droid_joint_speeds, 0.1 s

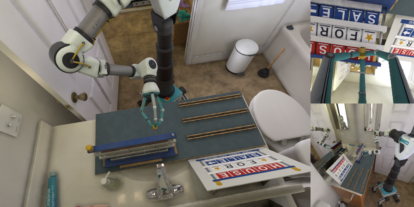R joints 32 76 -104 127 -39 -97 65, 413 -453 229, 79 -55 -28, 62 70 36, 15, tips 0 -13 197, 12 8 198, -12 8 198. Torso joints 536. Base. Camera 639 -606 945, -38 28 -88, 66 75 -5

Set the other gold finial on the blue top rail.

[0.20, -0.10, 0.25, -0.09, -0.07, 0.05, -0.04, 0.80, 0.000, 0.000, 0.000, 0.000, 0.000, 0.000, 0.000, 0.000, 0.000, 0.000, 0.000, 0.000, 0.00]
